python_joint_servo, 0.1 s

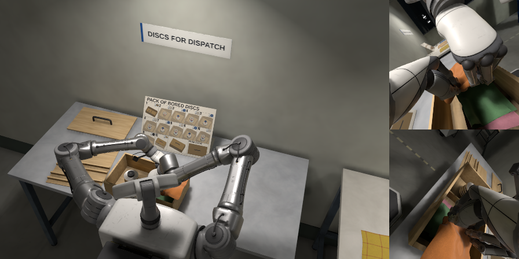R joints 103 24 -100 122 64 -44 41, 435 145 130, 12 -23 -97, 4 97 -22, 0, tips 18 45 134, 25 54 136, 8 52 136, -12 51 131. L joints 54 66 -55 118 118 -53 -43, 511 135 130, -12 -23 -96, 5 97 -24, 0, tips 17 -39 135, 25 -55 136, 6 -55 135, -11 -51 131. Torso joints 702. Base. Camera -550 -336 1539, 70 22 -68, 32 -95 2
right.servo_j([1.789, 0.428, -1.753, 2.134, 1.112, -0.772, 0.710])
right.gripper.move(0.000)
right.move_thumb(0.018, 0.045, 0.134)
right.move_index(0.025, 0.054, 0.136)
right.move_middle(0.008, 0.052, 0.136)
right.move_ring(-0.012, 0.051, 0.131)
left.servo_j([0.951, 1.143, -0.967, 2.061, 2.051, -0.917, -0.744])
left.gripper.move(0.000)
left.move_thumb(0.017, -0.039, 0.135)
left.move_index(0.025, -0.055, 0.136)
left.move_middle(0.006, -0.055, 0.135)
left.move_ring(-0.011, -0.051, 0.131)
torso.move(0.702)
base.move(0.000, 0.000, 0.000)

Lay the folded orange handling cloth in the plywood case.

right.servo_j([1.780, 0.353, -1.752, 2.061, 1.117, -0.779, 0.712])
right.move_thumb(0.020, 0.074, 0.120)
right.move_index(0.020, 0.034, 0.126)
right.move_middle(0.005, 0.042, 0.131)
left.servo_j([0.913, 1.167, -0.954, 2.025, 2.089, -0.943, -0.826])
left.move_thumb(0.021, -0.073, 0.119)
left.move_index(0.020, -0.035, 0.127)
left.move_middle(0.006, -0.046, 0.130)
left.move_ring(-0.011, -0.052, 0.131)
